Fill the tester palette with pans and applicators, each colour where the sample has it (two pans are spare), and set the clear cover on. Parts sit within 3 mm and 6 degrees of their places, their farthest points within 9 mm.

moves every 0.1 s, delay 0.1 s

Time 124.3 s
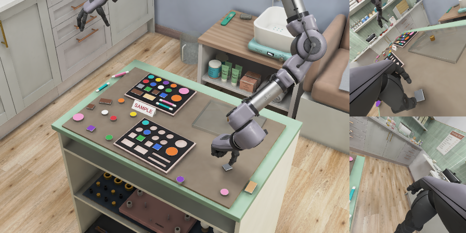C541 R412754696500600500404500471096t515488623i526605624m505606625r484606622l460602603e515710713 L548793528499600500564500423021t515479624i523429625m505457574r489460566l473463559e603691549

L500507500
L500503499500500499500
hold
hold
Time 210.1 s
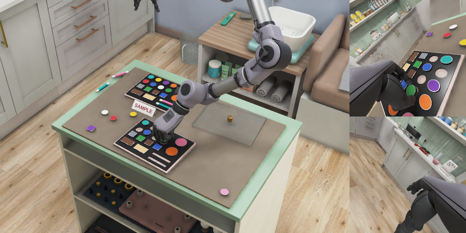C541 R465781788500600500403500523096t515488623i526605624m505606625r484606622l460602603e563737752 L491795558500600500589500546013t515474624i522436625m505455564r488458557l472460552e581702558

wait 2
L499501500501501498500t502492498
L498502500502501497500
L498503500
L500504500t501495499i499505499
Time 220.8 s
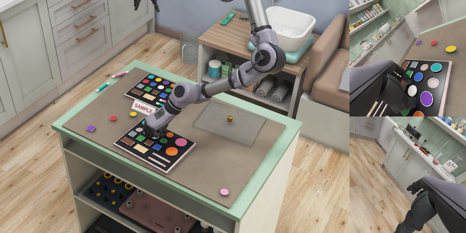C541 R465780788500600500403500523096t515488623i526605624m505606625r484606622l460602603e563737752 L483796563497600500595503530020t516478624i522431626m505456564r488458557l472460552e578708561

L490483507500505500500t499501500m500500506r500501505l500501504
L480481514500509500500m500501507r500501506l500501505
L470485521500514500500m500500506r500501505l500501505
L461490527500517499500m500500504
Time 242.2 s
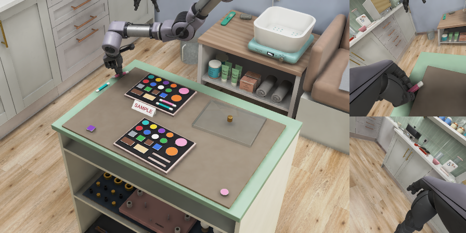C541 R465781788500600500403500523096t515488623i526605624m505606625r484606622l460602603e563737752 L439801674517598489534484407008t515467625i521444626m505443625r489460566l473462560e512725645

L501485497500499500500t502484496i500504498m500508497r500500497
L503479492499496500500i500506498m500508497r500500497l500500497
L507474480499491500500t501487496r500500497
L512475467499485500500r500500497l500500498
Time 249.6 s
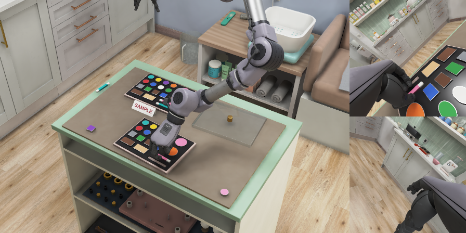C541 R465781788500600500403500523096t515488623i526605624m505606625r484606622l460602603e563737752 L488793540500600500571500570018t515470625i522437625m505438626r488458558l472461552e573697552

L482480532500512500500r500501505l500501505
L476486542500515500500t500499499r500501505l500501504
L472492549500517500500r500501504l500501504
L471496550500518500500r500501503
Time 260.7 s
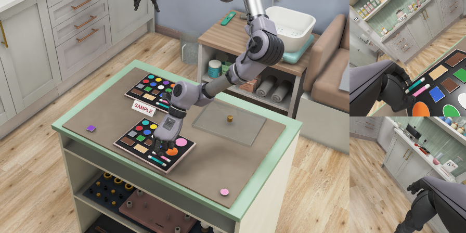C541 R465781788500600500403500523096t515488623i526605624m505606625r484606622l460602603e563737752 L495787541499600499556501583028t515475624i522432625m505432625r489460564l473462557e572688547

L548497536501481499500r500500502
L548499535500481499500l500500501
L548501535500480499500
L548501535501480500500
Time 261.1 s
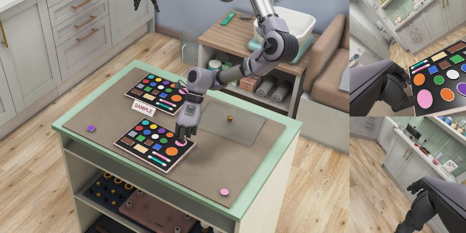C541 R465780788500600500403500523096t515488623i526605624m505606625r484606622l460602603e563737752 L514786555500600499532501595028t515475624i522432625m505432625r489460566l473463559e588695556

L547501535501481500500
L547501535500481500500
L547501535500481499500
L547501536500481499500
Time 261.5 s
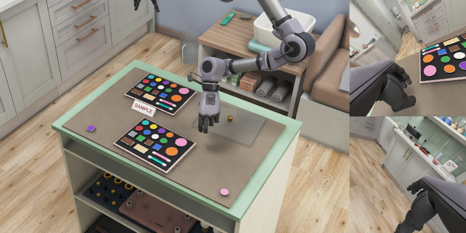C541 R465780788500600500403500523096t515488623i526605624m505606625r484606622l460602603e563737752 L533786570500600500505500600028t515475624i522432625m505432625r489460566l473463559e608705577

L546501534500481500500
L545501533501482500500
L543501531501483500500
L534503525500486500500
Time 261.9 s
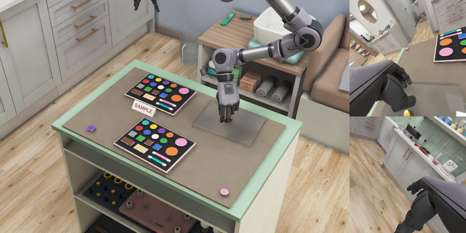C541 R465781788500600500403500523096t515488623i526605624m505606625r484606622l460602603e563737752 L552786584500600500480500598028t515475624i522432625m505432625r489460566l473463559e622707604

L524506517500490500500
L512507509
L505507503500498499500
L501506501
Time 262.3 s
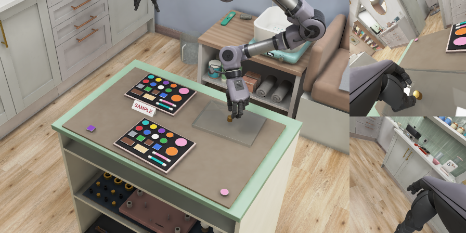C541 R465781788500600500403500523096t515488623i526605624m505606625r484606622l460602603e563737752 L558789588500600500471500596028t515475624i522432625m505432625r489460566l473463559e625706613

hold
hold
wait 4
L500499500
L499497500
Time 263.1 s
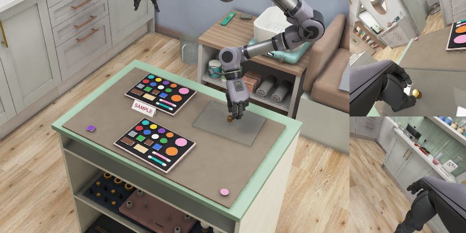C541 R465781788500600500403500523096t515488623i526605624m505606625r484606622l460602603e563737752 L558789589500600500470500596028t515475624i522432625m505432625r489460566l473463559e625707613

L496497501
L493499502
L494501502
L497503501
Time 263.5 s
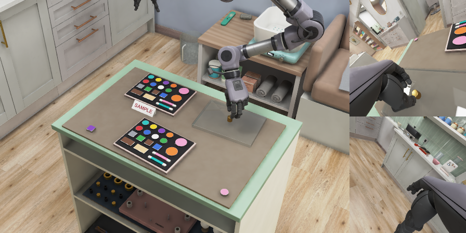C541 R465780788500600500403500523096t515488623i526605624m505606625r484606622l460602603e563737752 L556789589500600500470500596028t515475624i522432625m505432625r489460566l473463559e623708614

hold
L500502500
hold
hold
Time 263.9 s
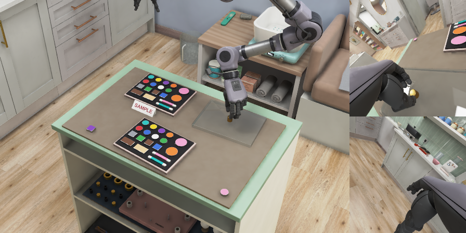C541 R465781788500600500403500523096t515488623i526605624m505606625r484606622l460602603e563737752 L556790589500600500470500596028t515475624i522432625m505432625r489460566l473463559e623709614

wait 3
L500504500
L500507501
L500511501
L500513500t500499500i500501500m500502500
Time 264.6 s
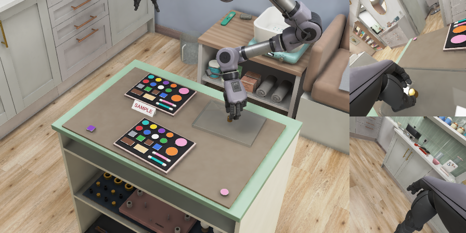C541 R465781788500600500403500523096t515488623i526605624m505606625r484606622l460602603e563737752 L556792589500600500470500596028t515475624i522432625m505432625r489460566l473463559e622710614

L500511500t500496500i500504500m500505500
L500507500t500496500m500505500
L500503500t500496500i500504500m500505500
Lt500496500i500504500m500505500
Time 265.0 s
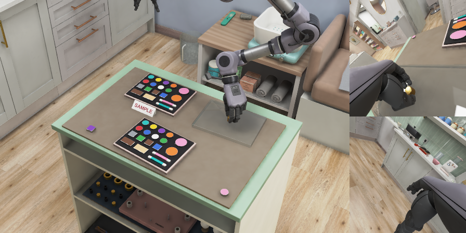C541 R465780788500600500403500523096t515488623i526605624m505606625r484606622l460602603e563737752 L556796589500600500470500596021t515471624i522435625m505436625r489460566l473463559e621711614

Li500504500m500505500
Lt500499500i500505500m500505500
Lt500501500i500505500m500500499
Lt500495499i500502500m500503499
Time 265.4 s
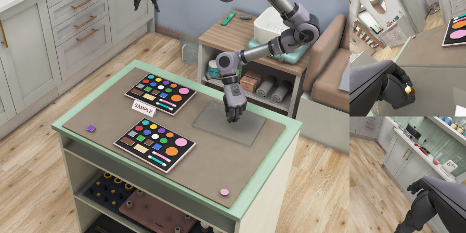C541 R465781788500600500403500523096t515488623i526605624m505606625r484606622l460602603e563737752 L556795589500600500470500596016t515471625i522440626m505440625r489460566l473463559e621711614

L500498501t501483495i500505498m500507497r500499498l500500498
L500495501t502478493i499508497m500510496r500500497
L499488499i499508496r500500497l500500497
L496483498t503479492i499510496m500511495r500500497
L487481494500501500500t503477491i499512495m500513494r500500497l500500498
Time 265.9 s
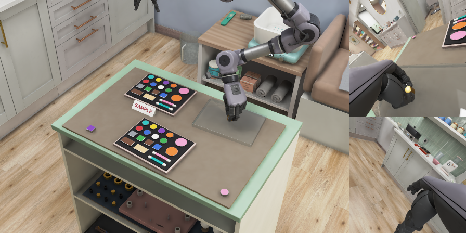C541 R465780788500600500403500523096t515488623i526605624m505606625r484606622l460602603e563737752 L556792589500600500470500596012t515467624i522440625m505441626r489460563l473463557e622710614

L477482490t502479492i499510496m500511494r500500497l500500498
L464486485500502501500t502477492i499512496m500513494r500499497l500500498
L457491482500502500500t503475490i499513495m500514493r500499497l500499498
L454495481500503500500l500499498
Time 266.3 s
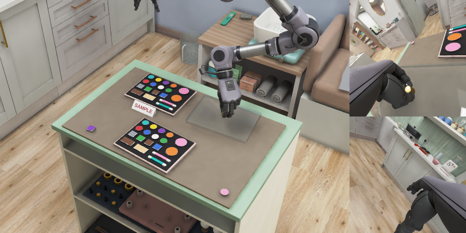C541 R465781788500600500403500523096t515488623i526605624m505606625r484606622l460602603e563737752 L545787585500600500472500596011t515467624i522440625m505441625r488459559l473463554e614715602

L453498481500503500500r500499498l500499498
L453499480
L453499480500502500500
L454498481500503500500r500499499l500499499
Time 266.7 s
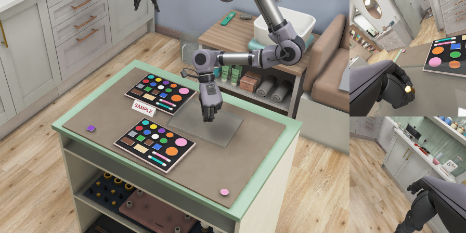C541 R465780788500600500403500523096t515488623i526605624m505606625r484606622l460602603e563737752 L526786577500600500475500597011t516467624i522440625m505441625r488458556l473461552e597721587

L454499481500503500500
L454499481500502500500
L455499481499502500500
L454499481499503500500
